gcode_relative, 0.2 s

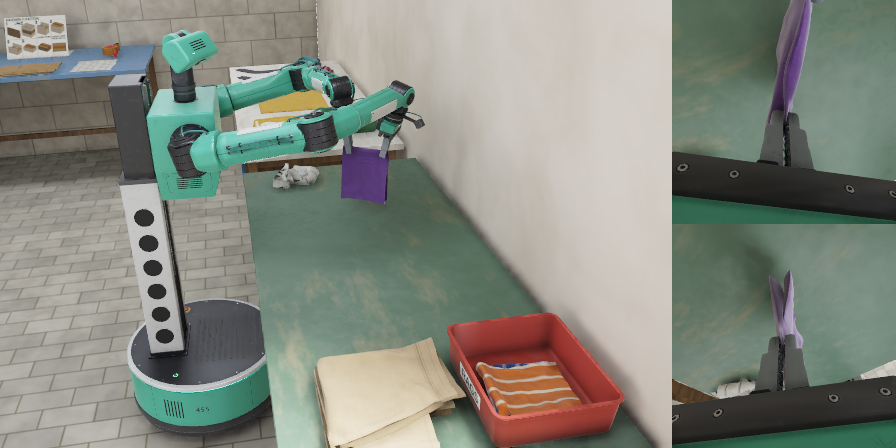R 684 -117 220, -23 11 -97, -45 -89 0, 4. L 578 -62 222, 13 -7 -99, -46 -89 0, 3. Base. Camera 287 -2092 968, 10 89 -45, 99 -13 -3

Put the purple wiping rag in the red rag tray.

T1 G91 G1 X4.4 Y-2.6 Z12.8 A0.0 B0.2 C-7.7 S0.0
T2 G91 G1 X13.6 Y10.7 Z12.7 A0.2 B0.1 C-7.5 S0.0
